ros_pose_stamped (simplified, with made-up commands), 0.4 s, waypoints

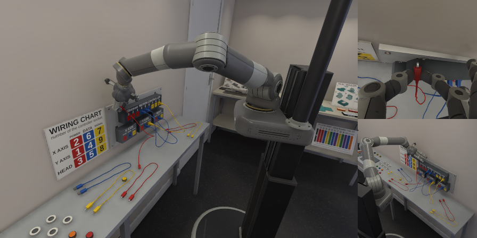R 761 30 1142, 36 -44 -83, -23 -90 38, 10, tips 0 -18 175, 30 99 175, 0 16 178, -30 96 175. Base. Camera 250 907 1523, 19 -89 -41, -97 -23 6
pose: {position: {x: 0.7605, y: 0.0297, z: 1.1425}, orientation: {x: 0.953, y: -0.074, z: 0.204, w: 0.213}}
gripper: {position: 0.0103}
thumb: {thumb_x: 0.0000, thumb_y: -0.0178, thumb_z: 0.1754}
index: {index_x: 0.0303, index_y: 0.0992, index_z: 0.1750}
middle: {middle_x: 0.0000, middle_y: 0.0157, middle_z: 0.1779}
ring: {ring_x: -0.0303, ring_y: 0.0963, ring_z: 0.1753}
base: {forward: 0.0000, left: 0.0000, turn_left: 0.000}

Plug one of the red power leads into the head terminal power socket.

pose: {position: {x: 0.7642, y: 0.0272, z: 1.1372}, orientation: {x: 0.945, y: -0.071, z: 0.234, w: 0.216}}
gripper: {position: 0.0000}
thumb: {thumb_x: 0.0000, thumb_y: -0.0128, thumb_z: 0.1734}
index: {index_x: 0.0303, index_y: 0.0991, index_z: 0.1750}
middle: {middle_x: 0.0000, middle_y: 0.0073, middle_z: 0.1747}
ring: {ring_x: -0.0303, ring_y: 0.0951, ring_z: 0.1760}
base: {forward: 0.0002, left: 0.0000, turn_left: 0.000}
